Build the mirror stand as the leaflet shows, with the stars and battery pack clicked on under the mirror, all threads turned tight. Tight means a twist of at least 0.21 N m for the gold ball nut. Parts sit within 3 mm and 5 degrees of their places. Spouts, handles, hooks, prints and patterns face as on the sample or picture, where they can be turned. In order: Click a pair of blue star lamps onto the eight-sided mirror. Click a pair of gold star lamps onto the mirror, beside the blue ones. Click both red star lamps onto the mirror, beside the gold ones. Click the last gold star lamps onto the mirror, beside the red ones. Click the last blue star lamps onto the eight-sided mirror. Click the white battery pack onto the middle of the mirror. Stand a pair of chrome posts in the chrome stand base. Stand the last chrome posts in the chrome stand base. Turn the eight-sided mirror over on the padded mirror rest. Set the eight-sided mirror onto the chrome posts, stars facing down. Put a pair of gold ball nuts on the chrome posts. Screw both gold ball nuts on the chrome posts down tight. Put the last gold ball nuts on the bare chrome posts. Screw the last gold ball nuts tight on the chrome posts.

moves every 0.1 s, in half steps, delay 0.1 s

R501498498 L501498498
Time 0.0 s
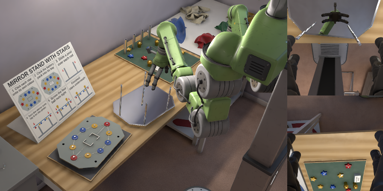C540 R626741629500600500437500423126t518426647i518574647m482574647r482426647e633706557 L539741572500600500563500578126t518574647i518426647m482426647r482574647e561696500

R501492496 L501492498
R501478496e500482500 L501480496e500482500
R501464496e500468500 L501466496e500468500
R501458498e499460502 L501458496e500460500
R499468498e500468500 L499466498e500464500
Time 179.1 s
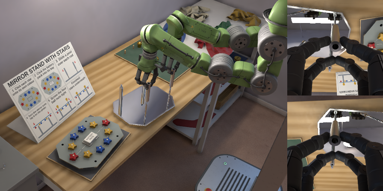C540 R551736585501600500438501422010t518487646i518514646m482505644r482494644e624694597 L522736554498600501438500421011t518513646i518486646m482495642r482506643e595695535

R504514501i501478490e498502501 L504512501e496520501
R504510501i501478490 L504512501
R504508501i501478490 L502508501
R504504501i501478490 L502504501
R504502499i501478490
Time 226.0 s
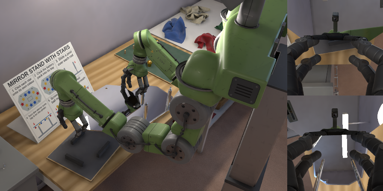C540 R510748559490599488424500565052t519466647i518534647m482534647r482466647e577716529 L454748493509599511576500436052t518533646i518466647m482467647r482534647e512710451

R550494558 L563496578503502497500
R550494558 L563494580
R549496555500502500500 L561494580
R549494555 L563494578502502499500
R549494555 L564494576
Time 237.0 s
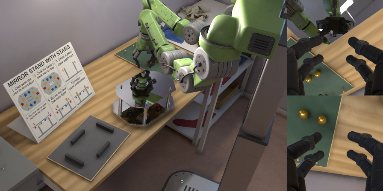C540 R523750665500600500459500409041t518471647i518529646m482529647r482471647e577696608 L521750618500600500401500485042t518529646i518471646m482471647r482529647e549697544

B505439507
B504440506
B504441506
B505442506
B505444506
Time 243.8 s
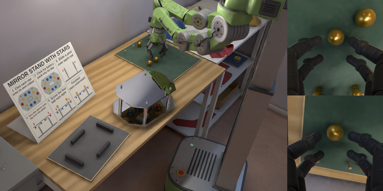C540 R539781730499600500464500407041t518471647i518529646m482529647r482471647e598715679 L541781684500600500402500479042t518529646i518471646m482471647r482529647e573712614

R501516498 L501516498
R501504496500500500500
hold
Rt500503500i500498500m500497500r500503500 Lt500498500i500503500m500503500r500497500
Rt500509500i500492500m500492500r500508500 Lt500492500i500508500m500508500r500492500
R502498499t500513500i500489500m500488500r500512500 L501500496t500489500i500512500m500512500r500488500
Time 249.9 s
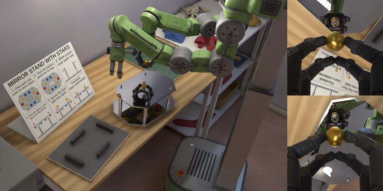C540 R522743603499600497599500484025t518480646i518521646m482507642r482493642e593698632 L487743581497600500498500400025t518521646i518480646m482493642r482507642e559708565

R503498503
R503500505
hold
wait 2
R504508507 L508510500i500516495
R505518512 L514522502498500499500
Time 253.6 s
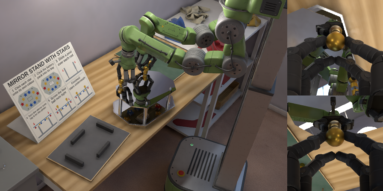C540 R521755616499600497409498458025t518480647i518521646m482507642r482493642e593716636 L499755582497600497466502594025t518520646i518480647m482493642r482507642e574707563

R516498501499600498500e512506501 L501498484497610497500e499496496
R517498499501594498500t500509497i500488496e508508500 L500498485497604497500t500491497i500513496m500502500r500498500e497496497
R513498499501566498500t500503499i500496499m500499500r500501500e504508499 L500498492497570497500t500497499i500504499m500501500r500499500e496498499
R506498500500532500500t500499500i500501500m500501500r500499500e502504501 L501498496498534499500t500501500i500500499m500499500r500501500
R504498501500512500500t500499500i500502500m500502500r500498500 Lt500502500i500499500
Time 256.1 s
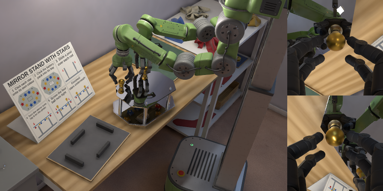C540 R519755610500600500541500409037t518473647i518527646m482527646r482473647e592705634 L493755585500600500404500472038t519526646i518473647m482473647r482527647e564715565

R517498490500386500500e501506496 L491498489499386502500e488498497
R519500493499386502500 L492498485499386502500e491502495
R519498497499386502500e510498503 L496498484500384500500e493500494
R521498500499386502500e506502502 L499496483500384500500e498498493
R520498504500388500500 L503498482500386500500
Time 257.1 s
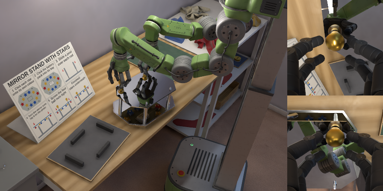C540 R527755609500600499558501581037t518473647i518527646m482527646r482473647e599703635 L491755577500600500575500433038t519526646i518473647m482473647r482527647e562719563

R505498518500386500500 L519500497500386500500
R501500519499386502500e502502507 L521498500500384500500
R499500518499388502500 L520498504500384500500
R496498515500394500500 L519498507500392500500
R495498511500422500500e493498502 L513498506500422500500
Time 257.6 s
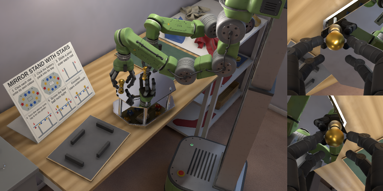C540 R527755613500600499458501591037t518473647i518527646m482527646r482473647e601701637 L496755576500600500594500534038t519526646i518473647m482473647r482527647e566720562

R498498508499454502500t500504499i500498500m500498500r500503500e496506501 L507498504500456500500t500498500i500503500m500503500r500497500
R501500504502480501500t500506499i500495500m500492500r500505500e498504499 L503498503499480502500t500495500i500505500m500505500r500495500
R502496501500492500500t500506500m500490500 L504498501500492500500i500505500m500505500r500494500
R502498499500498500500t501500500i500496500m500496500r500505500 L504500501500498500500t500496500i500505500m500505500r500494500
Rt500499500i500496500m500496500r500505500 L502498501t500496500i500505500m500505500r500494500
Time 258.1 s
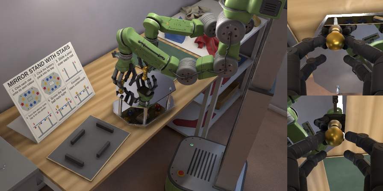C540 R526755615500600499425501566029t518478647i518523646m482520646r482478647e600700637 L497755577500600500573500568030t519522646i518477647m482478647r482522647e568720562

Ri500501500r500505500 Lt500498500i500504499m500504499r500497499
Rt500506498i500494498m500494498r500505498 Lt500494498i500510497m500509497r500492497
R504500501500508500500t500511497i500488496m500489496r500510496 L502498501500508500500t500490496i500516494m500513494r500487494
R507500496500548500500t500514496i500483494m500485494r500513494 L497498497500548500500t500489496i500517494m500513495r500487495
R512498489500592500500m500489496 L490498493500592500500t500487496i500519493m500510496r500490496
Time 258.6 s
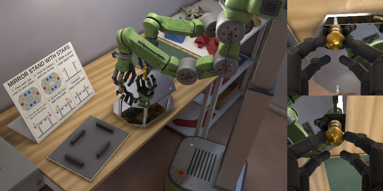C540 R526755615500600500427500568026t518478646i518521646m482514645r482485645e600700637 L497755577500600500574500567026t519521646i518479647m482487644r482513644e568720562

R511498484500614500500t500513496m500493498 L487496496500612500500m500505499
R507498483500618500500i500483494r500503499 L484496498500616500500
R502498484500618500500 L485496502500616500500r500497499
R499498483500618500500 L486496506499616502500
R494498484500618500500 L487498511499616502500
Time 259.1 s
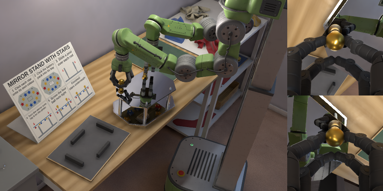C540 R528755611500600500516500599025t518479646i518521646m482505642r482492642e600706636 L493755576501600500597499477025t519520647i518479647m482493642r482506642e565715562

R491498487500618500500 L490496514500616500500
R488498490500618500500 L493496517500618500500
R486498492500618500500 L495498517500618500500
R485498496500618500500 L501498519500616500500
R485498500500618500500 L505496520500616500500
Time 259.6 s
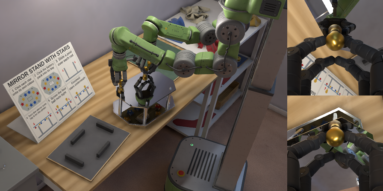C540 R525755607500600500595500532025t518480646i518521646m482505642r482492642e595710633 L490755579500600500525500403025t519520647i518479647m482494642r482507642e563710564

R484498504500618500500 L507496519500616500500
R485498508500618500500 L512498518500616500500
R488498511500618500500 L515498515500616500500
R490498514500618500500 L517498513500616500500
R493498517500618500500 L520498510500616500500e515476500
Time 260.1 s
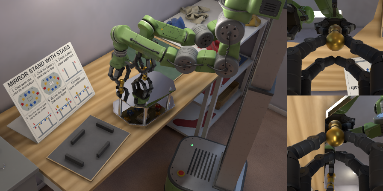C540 R520755608500600499572499431025t518480646i518521646m482505642r482492642e590714632 L491755584499600500427500432025t519520647i518479647m482494642r482507642e565706565

R497498518500618500500e492506506 L521498506498616499500e513488499
R501498519500616500500e496502507 L521498500498616499500e513502498
R505498520500616500500e500500508 L521498498500616500500e513508498
R508498517500618500500 L521498493501616498500e512506495
R512498516500618500500e499508504 L518496488498616499500e510506494
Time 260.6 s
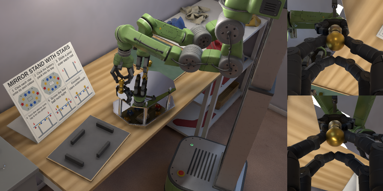C540 R519755613500600500462500408025t518480646i518521646m482505642r482492642e590717634 L496755585500600500409500542025t519520647i518480647m482494642r482507642e570705564

R515498515500618500500e503502505 L515498485498616499500e510508494
R518498511500618500500e505496504 L513498485500616500500e506508493
R519498507500618500500 L509498484500618500500e504504495
R520498504500618500500e503508503 L505498483498616499500e501498496
R521498500500618500500e504502501 L501498482498616499500e497498495
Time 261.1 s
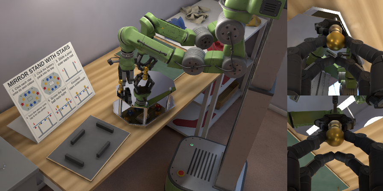C540 R522755616500600500402500480025t518480646i518521646m482505642r482492642e592719636 L499755581500600500483500599025t519520647i518480647m482494642r482507642e573706562

R519498497500610500500t500509497i500488496m500498499r500502499 L496498484500610500500t500490497i500513496m500502499r500497499e497496497
R513498498499576502500t500503499i500496499m500499500r500501500 L499498489500574500500t500497499i500505499m500501500r500499500
R507498498500538500500t500499500i500501500m500501500r500499500 L499496496500536500500t500501500i500499500m500499500r500501500
R504498501t500499500r500499500 L500498500500512500500t500501500i500499500r500501500
Rt500499500i500502500m500502500r500498500 L502498501t500502500i500498500m500498500r500502500
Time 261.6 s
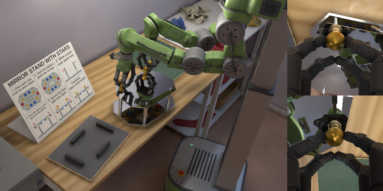C540 R526755615500600500417500556028t518478647i518522646m482506642r482491642e595720636 L498755578500600500557500582028t519522647i518478647m482493643r482508642e572705562

Rt500498500i500502500m500503500r500497500 L504498501t500502500i500498500m500497500r500503500
Rt500495499i500506500m500509501r500491501 Lt500505499i500495499m500491501r500509501
Rt500494499i500505500m500515503r500488503 Li500495500m500486503r500514503
Rt500497500i500503500m500515503r500488503 Lt499502500i500497500m500486504r500514504
R502498501499492502500t500501500m500512503r500491503 L503498503499492502500m500489503r500510503
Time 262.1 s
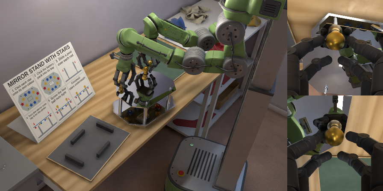C540 R526755615500600500417500556037t518473646i518526646m482514643r482484643e595720636 L498755578500600500558500582037t519527646i518474647m482485643r482515643e572705561

R495498503499454502500t500502500m500507502r500494502 L504498507499456502500r500506501
R490500506500412500500m500504501r500496501 L507498512500416500500m500496501
R486498504500390500500 L506498516500396500500
R485498502500386500500 L505500518500392500500r500501501
R484498499499386502500m500501500 L501500517500392500500m500499500
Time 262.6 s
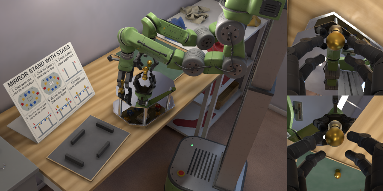C540 R524755616500600500400500506037t518473646i518527646m482526646r482474646e594718636 L499755580500600500510500599038t518527647i518473647m482474647r482526646e572708562

R485498494499386502500 L498498516500392500500
R488498490499388502500 L494498515500392500500
R491498487500388500500 L492498514499392502500
R494498486500386500500 L490498512499394502500
R498498485499386502500 L488498507500392500500
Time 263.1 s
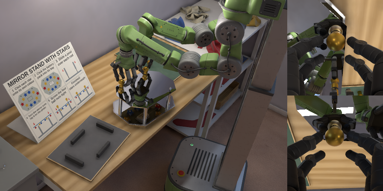C540 R519755614500600499445500416037t518473646i518527646m482527646r482474646e591713635 L497755584500600499422500562038t518527647i518473647m482473647r482526647e569713564

R501498484499388502500 L486498504502392501500e480506505
R505498483499386502500 L485498502501392502500e482502503
R509498484499386502500e502490499 L486498498499394502500e485500502
R512500487501388502500 L487498494500394500500e483500501
R513498489501388502500e505496497 L490498491500392500500e485502500
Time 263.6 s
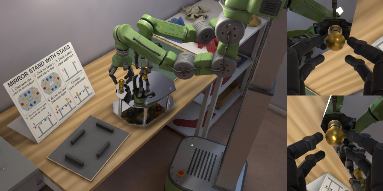C540 R519755609500600499546499411037t518473646i518527646m482527646r482474646e591708633 L493755585500600499405499468038t518527647i518473647m482473647r482526647e564715565

R515498490500386500500e502502499 L491498489499392502500e490500497
R519500493500386500500 L493498488499392502500e493502496
R521500498500386500500e508498500 L496496486502392501500e493502496
R520498502500386500500e506504502 L501498484502392501500e498500493
R519498505499386502500e504508501 L502498484499392502500e502500494
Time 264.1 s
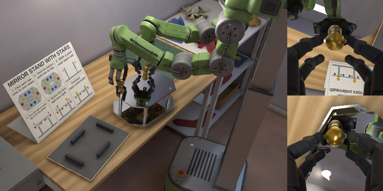C540 R524755607500600499600500507037t518473646i518527646m482527646r482474646e595709633 L490755581500600500486500401038t518527647i518473647m482473647r482526647e562715564

R519498507499388502500e507506504 L506498485499394502500e504500495
R518500511499388502500e507506504 L508498486500394500500e506502493
R515498515499386502500e505506504 L512498487500392500500e508500494
R512500518502386501500 L513498489500392500500
R507498519501386502500 L517498492499392502500
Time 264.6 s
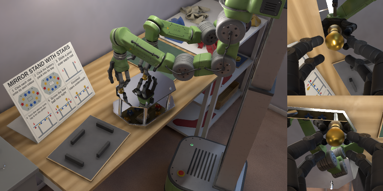C540 R527755609500600499553501585037t518473646i518527646m482527646r482474646e598710635 L491755577500600500568500427038t518527647i518473647m482473647r482526647e563715563

R505500518500386500500 L518498495501392502500
R501498519500386500500 L519500497502392501500
R497498518500392500500 L519498499500398500500
R499500512500422500500 L514498502500426500500
R500500506500456500500t500502500i500498500m500498500r500502500 L508498502500458500500t500496500i500503500m500503500r500496500
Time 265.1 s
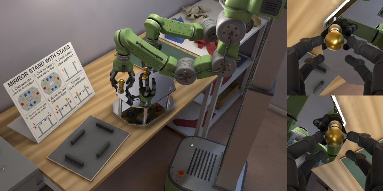C540 R527755614500600500448500585037t518473646i518527646m482527646r482474646e600705637 L496755576499600500597501523038t518527647i518473647m482473647r482526647e567721562

R501498502499480502500t500507500i500492500m500492500r500504500 L506498502500480500500t500494500i500505500m500506500r500494500
R501498502499492502500t500509500i500490500m500495500r500504500 Lt500494500i500505500
R501498502500498500500t500504500i500495500m500495500r500504500 Lt500494500i500505500m500506500r500494500
Rt500499500i500501500m500495500r500504500 Lt500499500i500502500m500506500r500495500
Rr500504500 L501500502500500500500t500495498i500507498m500506498r500494498
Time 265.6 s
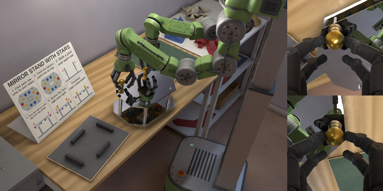C540 R527755614500600499436500577027t518478647i518522647m482521646r482477646e600705637 L496755576499600500593501536029t518521647i518477647m482479647r482521647e567721562

Rr500504500 Lt500491496i500514495m500511495r500489495
Rt500504499i500494499m500497499r500503499 L502498501t500487495i500518493m500514494r500486493
Rt500509498i500487497m500492497r500508497 Li500517494m500510496r500489495
Rt500513496i500482494m500486494r500513495 Lt500487496i500518494m500507498r500493498
R502498499500508500500t500513496r500512495 L500496500500508500500m500503499
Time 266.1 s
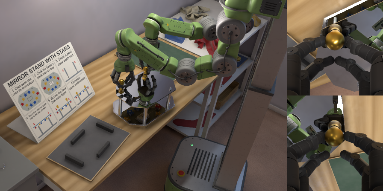C540 R527755614500600499436500577026t518478647i518520647m482513645r482485645e600705637 L496755576500600500593500536025t518520646i518479646m482493642r482506641e567721562

R506498493500548500500t500514496i500483494m500491497r500509497 L496496501500544500500
R508498488500592500500 L490496499500584500500
R507498483500614500500i500482494 L485496502500604500500
R503498482500618500500 L484498506500610500500
R499498483500618500500 L487498509500610500500
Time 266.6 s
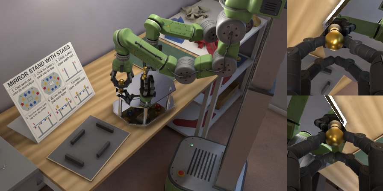C540 R528755612500600500487500599024t518479647i518520647m482505642r482492642e600708636 L494755576500600500599500486025t518519647i518478647m482493642r482506642e565718562

R496498484500618500500 L488496511500608500500
R491498487500616500500 L492498514500608500500
R489498488500618500500 L495498517500610500500
R488498492499618502500 L499498518500608500500
R485498496499616502500 L503498519500608500500
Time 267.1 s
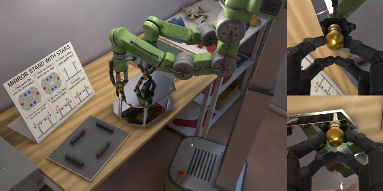C540 R526755608500600500582500557024t518480647i518521647m482505642r482492642e596712634 L490755578500600500540500408025t518519647i518478647m482493642r482506642e563713563

R485498500500616500500 L507498519500608500500
R484498504500618500500 L510498517498608499500
R485498508500618500500 L514498516498608499500
R487498511500618500500 L517498515500608500500
R490498514500618500500e486504504 L520498512501608498500
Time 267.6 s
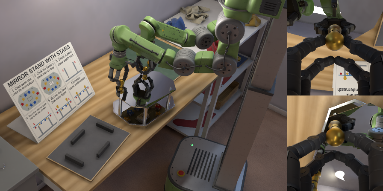C540 R521755607500600500589500454024t518480647i518521647m482505642r482492642e591716632 L490755583499600499445499417025t518519647i518479647m482493642r482506642e564709565

R493498517500616500500 L521498508499608498500
R497498518500616500500 L522498504498608499500
R499498518500618500500 L523498500498608499500
R503498519500618500500 L522498496498608499500
R507498519500618500500 L523498494500608500500
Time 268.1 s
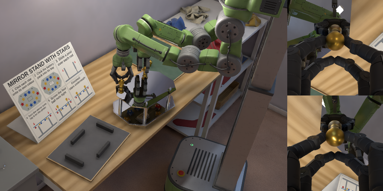C540 R519755611500600500501500400024t518480647i518521647m482505642r482492642e588718633 L494755585500600500400500502025t518520647i518479647m482493642r482506642e568705565

R512498518500616500500 L520498489500608500500e514500494
R515498515500616500500 L516498486498608499500e510512494
R516498511500616500500 L515498483498608499500
R518498509500618500500 L511498482498608499500e505504495
R519500505500618500500 L507498481498608499500e502508494
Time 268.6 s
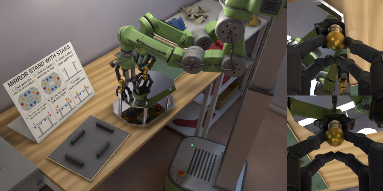C540 R522755616500600500408500462024t518480647i518520647m482505642r482492642e592721635 L499755583500600500457500590025t518520647i518479646m482493642r482506642e573705563

R520500502498618499500 L504498480498608499500
R519498497498618499500e510502503 L499498481498608499500e499500496
R518498495501610498500t500509497i500485495m500497499r500503499 L497498482500602500500t500490496i500512496r500498499
R512498495501574498500t500503499i500495499m500499500r500501500 L497498489500570500500t500497499i500504499m500501500r500499500
R507498498500536500500t500499500i500501500m500501500r500499500 L499498496499534502500t500501500i500499500m500499500r500501500
